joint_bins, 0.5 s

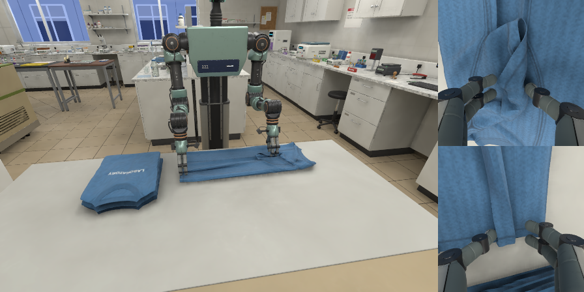R joints 7 -2 95 -2 -88 0, 509 -225 831, 24 0 -97, 97 0 24, 39, tips 0 -29 145, 12 28 147, -12 28 147. L joints -7 -1 111 -1 -90 -1, 431 234 840, 24 0 -97, -97 0 -24, 40, tips 0 29 146, 12 -28 147, -12 -28 147. Torso joints 792. Base. Camera 1351 -172 1412, -87 12 -48, 14 99 -1

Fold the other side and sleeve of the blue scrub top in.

168 129 79 130 82 130 80 128 128 128 128 128 128 128 128 128 167 130 89 129 73 128 82 128 128 128 128 128 128 128 128 128 128 128 128 128
